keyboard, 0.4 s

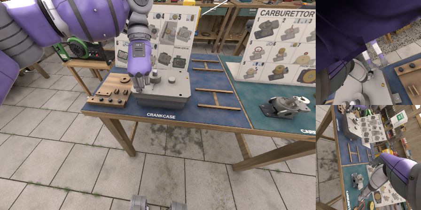R 413 110 109, 36 91 23, -54 0 84, 96, tips 15 -12 123, 21 106 124, 4 106 125, -13 107 122. L -62 245 278, 0 100 2, -6 -2 100, 2, tips 16 -33 124, 17 -56 125, 6 -45 63, -10 -43 55. Base. Camera 352, 0 77 63, 100 0 0

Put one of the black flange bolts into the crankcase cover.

L> a1 r1 w1 k4 q3 thumb 2 12 3 index -2 -13 4
